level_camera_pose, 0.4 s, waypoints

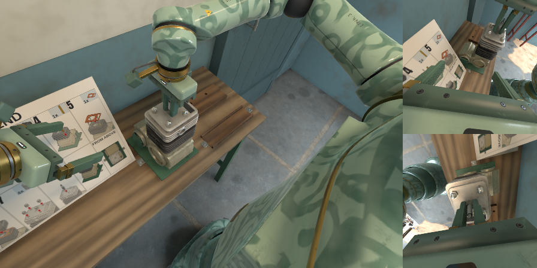R -13 444 362, 0 100 0, -71 0 71, 15. L -201 434 240, 46 58 67, 83 -1 -56, 110. Base. Camera 1457, 12 83 55, 99 -15 0
R497611340500600500429500571015 L450608310546558567583499444110 B500500500

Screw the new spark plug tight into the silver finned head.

R497611340500600500517500599009
